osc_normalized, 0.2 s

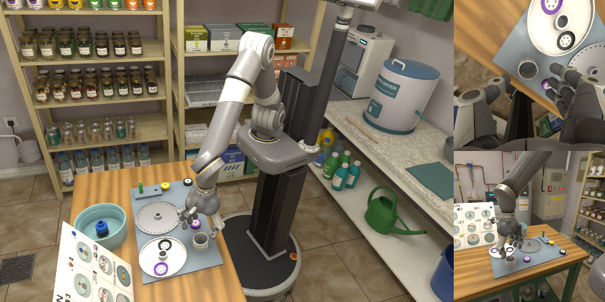R 498 256 115, 4 -3 -100, 45 -89 4, 76, tips 0 -51 176, 30 48 178, 0 48 178, -30 48 178. Base. Camera 846 909 987, -44 -68 -59, -86 50 7

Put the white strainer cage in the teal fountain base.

[-0.005, 0.004, -0.005, -0.003, -0.004, 0.003, 0.00, 0.000, 0.000, 0.000, 0.000, 0.000, 0.000, 0.000, 0.000, 0.000, 0.000, 0.000, 0.000, 0.000, 0.000, 0.000]
